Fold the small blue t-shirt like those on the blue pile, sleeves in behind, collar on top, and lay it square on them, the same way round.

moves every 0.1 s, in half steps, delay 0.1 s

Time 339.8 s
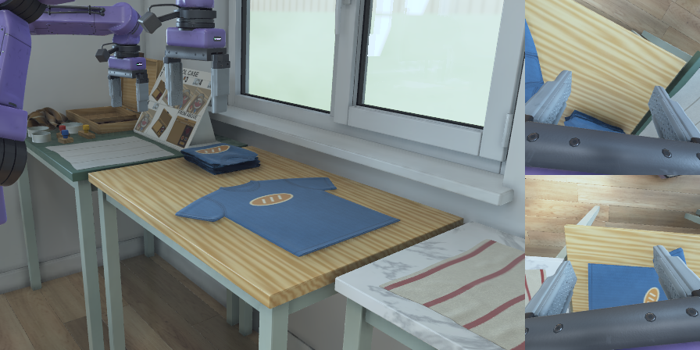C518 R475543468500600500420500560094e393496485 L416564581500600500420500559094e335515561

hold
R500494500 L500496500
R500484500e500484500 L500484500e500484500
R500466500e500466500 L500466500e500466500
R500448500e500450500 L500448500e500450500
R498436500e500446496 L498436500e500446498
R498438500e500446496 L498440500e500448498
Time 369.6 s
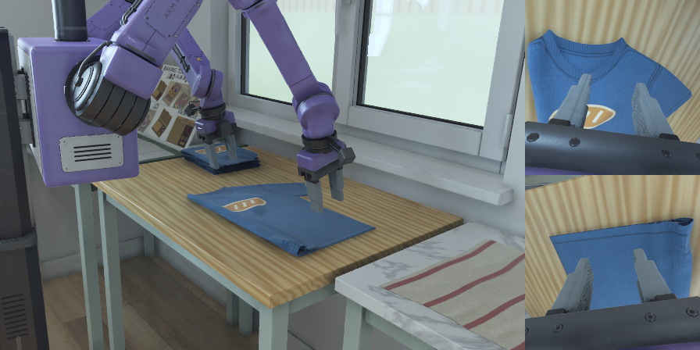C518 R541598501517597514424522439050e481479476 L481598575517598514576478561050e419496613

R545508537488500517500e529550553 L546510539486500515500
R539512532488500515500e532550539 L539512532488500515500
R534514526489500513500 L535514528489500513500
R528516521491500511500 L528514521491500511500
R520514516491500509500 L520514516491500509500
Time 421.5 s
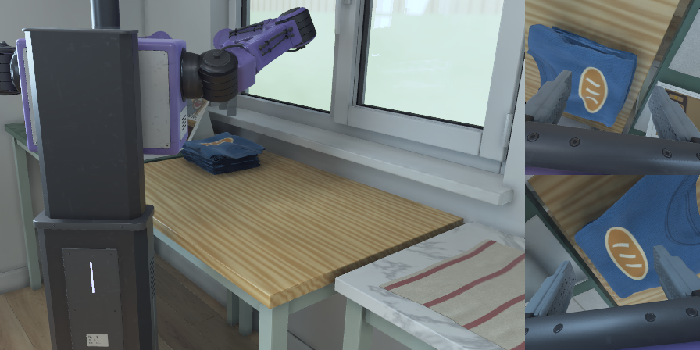C518 R476580662500600500531500405094e525511596 L440581649525596493438522576094e349538620

R529468447500536500500 L496466476503502510500e504466498
R530466441500538500500 L495468473503502512500e506466499
R530468437500538500500 L495468469503502512500e504466496
R531468435498538500500 L495468467503502512500e504464496
R531474433498536500500 L495472467503500510500e504466496
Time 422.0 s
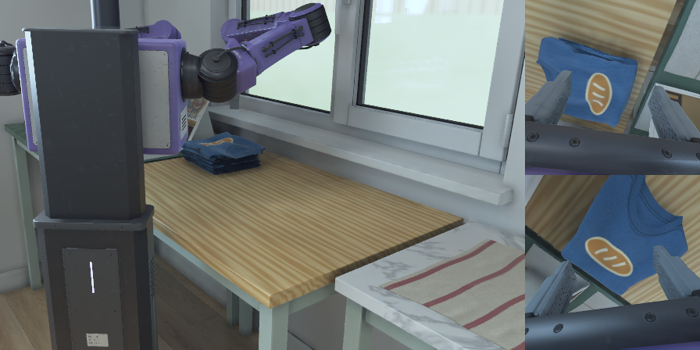C518 R483572650500600501503501400094e533508585 L439573643517598495438515577094e351531620

R531474431498536500500 L495472467503500510500e506466497
R533476429498536500500 L495474467503500510500e505466494
R533476427498534500500 L495474467503502510500e507468495
R532478427498532500500e539548436 L495476465503502510500e507470495
R531482429498532500500e538566444 L495478467503502510500
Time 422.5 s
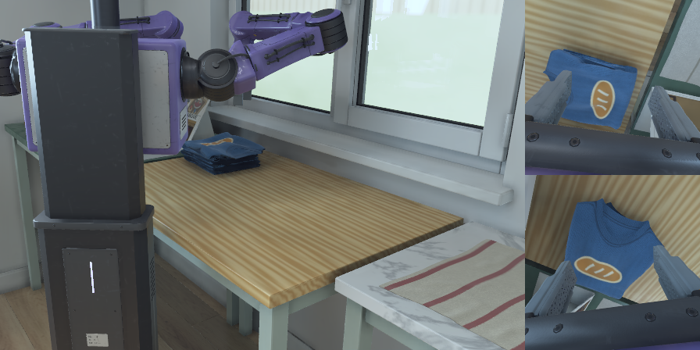C518 R490567634499600501475500403094e542511570 L438567636509600497437508578094e352524619

R531484431498530500500e535582447 L495480467503500510500
R531486435498528500500e527582454 L497482472501500508500
R528488439498526498500e520578462 L497484472501500508500
R524490444498522498500 L497486474501500506500
R521492452498520498500 L496488478501502506500
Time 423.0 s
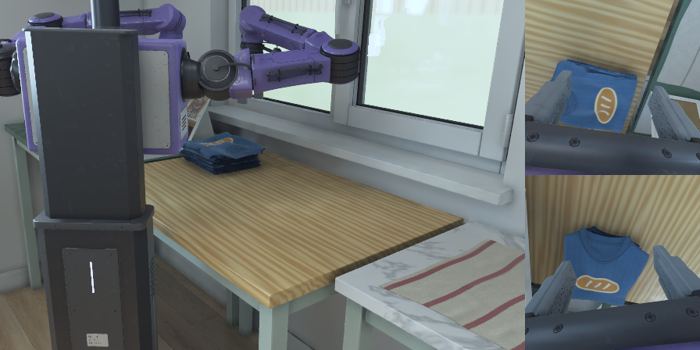C518 R496563619499600501455500411094e549528558 L437563629502600499437502578094e353518617

R515494469 L497494486
R508496485500506500500
hold
R500500500 L498500500
hold
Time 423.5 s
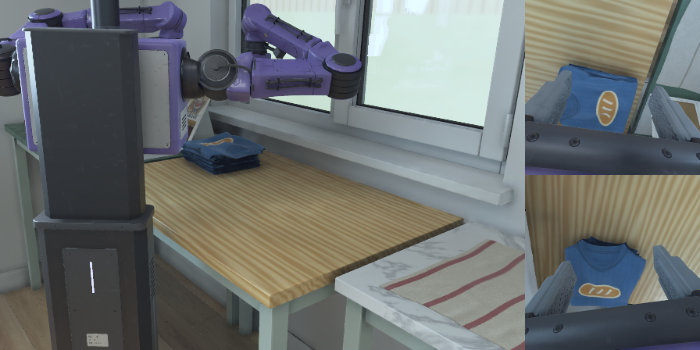C518 R498562614499600501448500414094e550537554 L437562626500600500438500578094e354515617

hold
hold
hold
hold
hold
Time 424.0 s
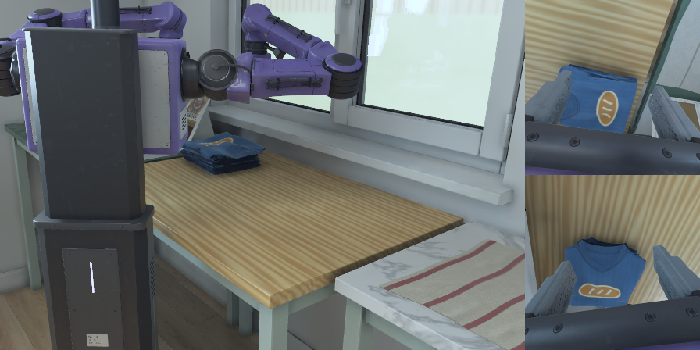C518 R498562614499600501448500414094e550537554 L437562626500600500438501578094e354515617

hold
R500500500
hold
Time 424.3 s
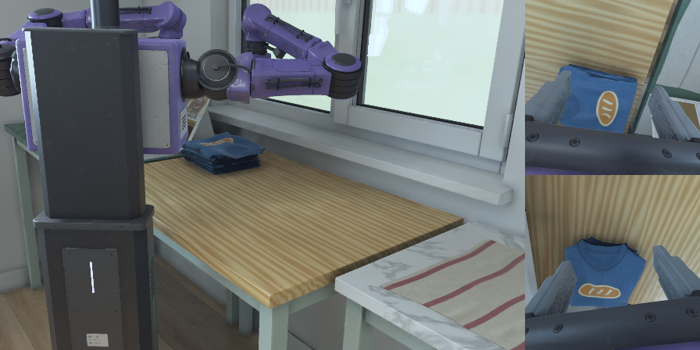C518 R498562614499600501449500414094e550537554 L437562626500600500438501578094e354515617

hold
hold
hold
hold
hold
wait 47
done
